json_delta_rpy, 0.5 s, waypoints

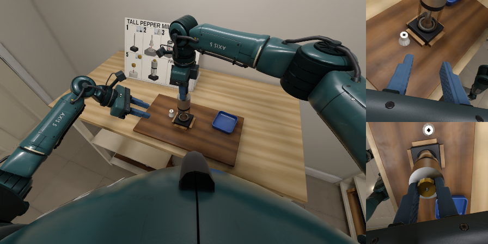R 532 28 183, -1 -1 -100, 97 -23 0, 24. L 486 168 129, 20 -74 -64, -97 -26 0, 40. Base. Head 4 52. Camera 104 5 562, 61 4 -79, 6 -100 0

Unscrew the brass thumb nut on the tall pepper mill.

{"right": {"position": {"x": -0.2, "y": 0.1, "z": -0.1}, "rotation": {"roll": 1.1, "pitch": -0.1, "yaw": 62.7}, "grip": 0.00}, "left": {"position": {"x": 0.0, "y": 0.1, "z": -0.1}}, "base": {"forward": -0.2, "left": 0.3, "turn_left": 0.0}}
